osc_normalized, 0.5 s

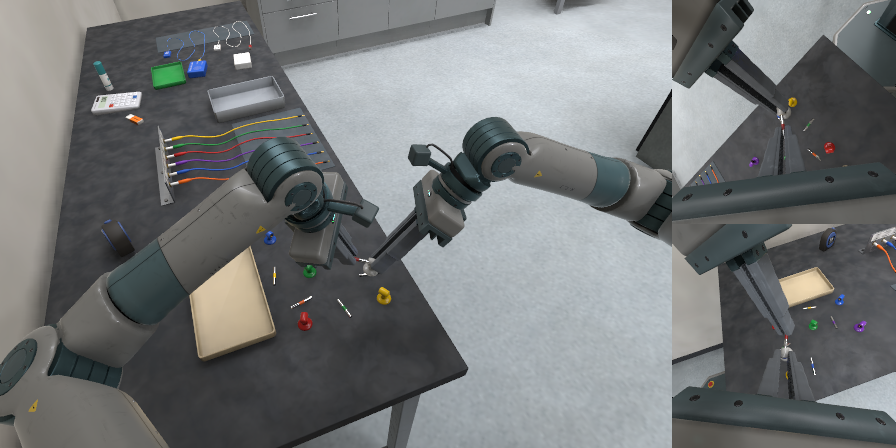R 530 7 125, 9 61 -79, 89 -41 -21, 13. L 550 58 143, 17 -34 -92, -79 52 -34, 5. Camera 143 203 682, 65 -20 -73, -35 -94 -5

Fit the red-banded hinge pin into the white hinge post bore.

[0.000, 0.000, 0.000, 0.000, 0.000, 0.000, 1.00, -0.034, -0.061, -0.016, 0.000, 0.000, 0.000, 1.00]
